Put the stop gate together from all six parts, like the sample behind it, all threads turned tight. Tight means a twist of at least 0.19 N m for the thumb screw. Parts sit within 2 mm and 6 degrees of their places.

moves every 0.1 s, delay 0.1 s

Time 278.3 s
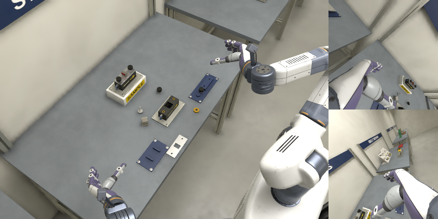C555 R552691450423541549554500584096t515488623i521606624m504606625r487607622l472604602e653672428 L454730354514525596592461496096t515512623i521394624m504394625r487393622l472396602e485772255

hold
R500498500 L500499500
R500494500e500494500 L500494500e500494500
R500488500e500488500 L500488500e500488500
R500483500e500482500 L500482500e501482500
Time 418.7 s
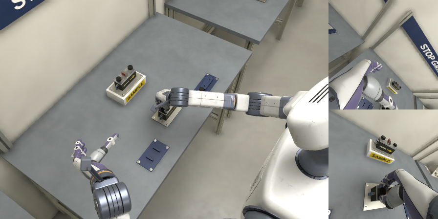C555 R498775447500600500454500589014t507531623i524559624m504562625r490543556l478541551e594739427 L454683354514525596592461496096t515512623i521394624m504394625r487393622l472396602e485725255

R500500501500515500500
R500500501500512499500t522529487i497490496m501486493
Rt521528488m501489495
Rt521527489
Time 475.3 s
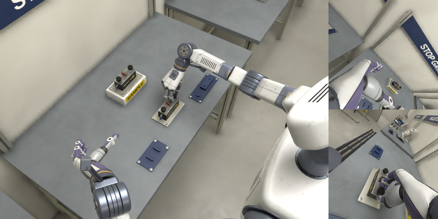C555 R511774465500600500436500423021t515528625i524565625m506563625r490540566l478539560e589724439 L454683354514525596592461496096t515512623i521394624m504394625r487393622l472396602e485725255

R501501500501541499500t502513497i499497499m500495498r500500499l500500499
R501500500501551500500t503527491i498492496m500490495r500500497l501500497
R501499499500555501500t504532488i498488495m499487494
R500499499500556501500t504527490i498489496m499488495r500500497l501501497e524523479
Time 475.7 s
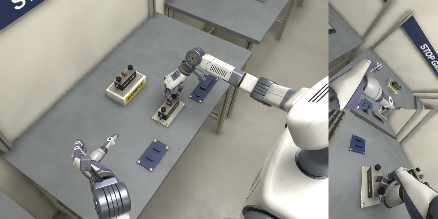C555 R511774466501600500405501469017t514530624i523563625m506562625r490540565l478539559e603732436 L454683354514525596592461496096t515512623i521394624m504394625r487393622l472396602e485725255

R499499499500557500500t504525491i498488496m499487494r500500497l501501497
R498499499501559500500t504523491i498489496
R498499500501560500500t504521492m500489495r500500497l500500498
R499499500501560500500t504520493i499491497m500490496l500500498
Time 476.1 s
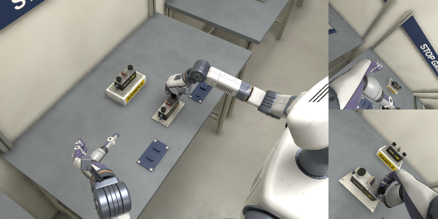C555 R511774465501600499413501548016t514531624i523563625m505562625r490540561l479540555e608742426 L454683354514525596592461496096t515512623i521394624m504394625r487393622l472396602e485725255

R499499501501560500500r500501497l500500498
R499499501501560499500l500501498
R499499500501560499500r500501498e447495483
R499499501501559499500
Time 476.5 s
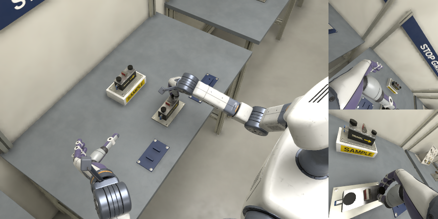C555 R511774465499600499480501598016t514531624i523563625m506561625r490541558l479540552e592749412 L454683354514525596592461496096t515512623i521394624m504394625r487393622l472396602e484725255

R499499502500559499500e443479491
R499499501500560499500m500491496r499501499l500501499
R500499501500554498500
R500499500500546498500
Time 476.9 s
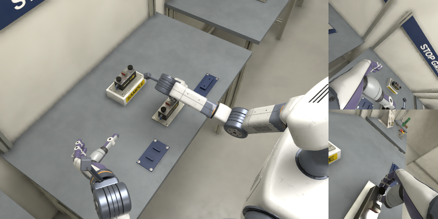C555 R511774465498600500560501580016t513530624i523562625m506561625r490541557l478541551e570741408 L454683354514525596592461496096t515512623i521394624m504394625r487393622l472396602e485725255

R500499500500535499500
R501499500500527499500t507520494i499493498r500501500e473475500
R501499500499517499500
Rt510520494i499494498
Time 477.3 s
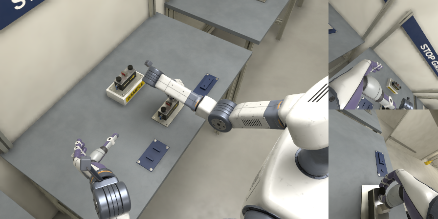C555 R511774466499600500593500537016t510531624i524562624m506562625r490542556l478542551e555730408 L454683354514525596592461496096t515512623i521394624m504394625r487393622l472396602e485725255

Rt510519494
Ri498495498
hold
Rt507512497i499496499m500494498
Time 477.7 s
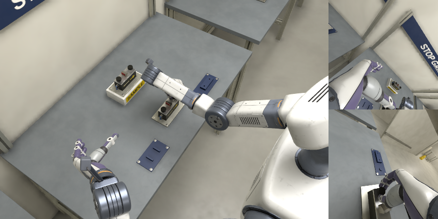C555 R511774465500600500595500532016t511531624i524562624m506562625r490543556l478542551e553728408 L454683354514525596592461496096t515512623i521394624m504394625r487393622l472396602e485725255

R501499500500498500500t501503500i500499500m500499500
R501499500500494500500t500498500i501501500m500501500
R500498500500485500500t500497500i500503500m500504500
R500498500500473500500t500497500i500504500m500505500e522524496
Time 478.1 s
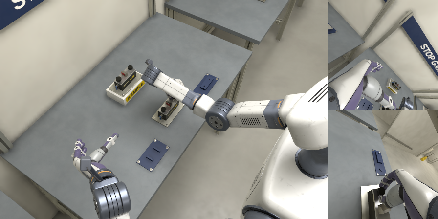C555 R511774466500600500594500535019t511529625i524563625m506563626r490543556l478542551e554729407 L454683354514525596592461496096t515512623i521394624m504394625r487393622l472396602e485725255

R500498500500458500500i500503500
R500500500500445500500t501498500i500501500r500500501l500500501
R500500500500440501500t502499500i500501501r500498504l500499501e556533504
R500500500500439501500t503499500r500499503l501498505e562524515
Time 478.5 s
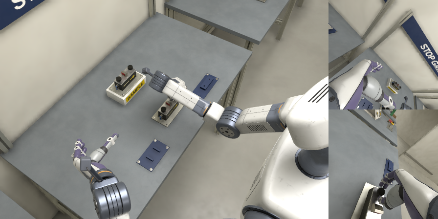C555 R511773466500600500560500580026t511526624i524566625m506568626r490543556l478542551e567741406 L454683354515525596592461496096t515512623i521394624m504394625r487393622l472396602e485725255

R500499500500440501500t503500500i500501500r500499507l500499503
R500500500500444500500i500501500r500499505l501499505e555505523
R499503500500455501500r500499505l501499504
R499504500500470501500r500500502l501499504
